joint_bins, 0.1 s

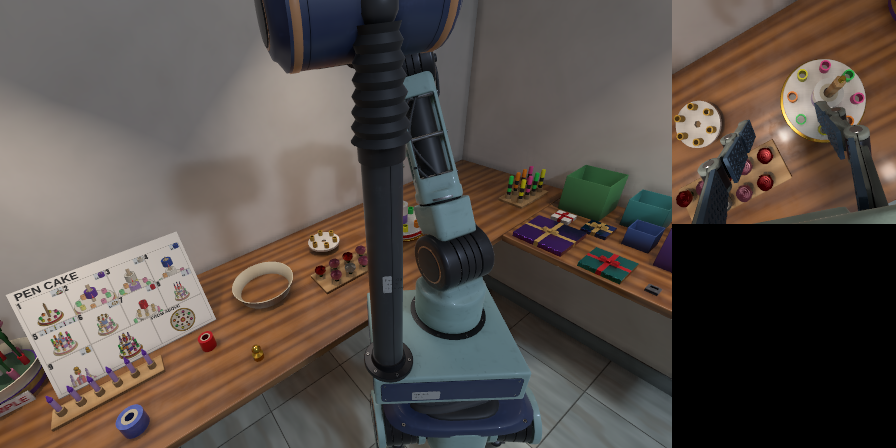R joints -23 26 -25 100 31 35 -40, 627 67 257, 40 13 -91, 35 -94 1, 76. Torso joints 375. Base. Camera -466 166 773, 84 7 -53, 2 -99 -11

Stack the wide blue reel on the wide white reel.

120 120 131 141 126 120 128 140 128 128 128 128
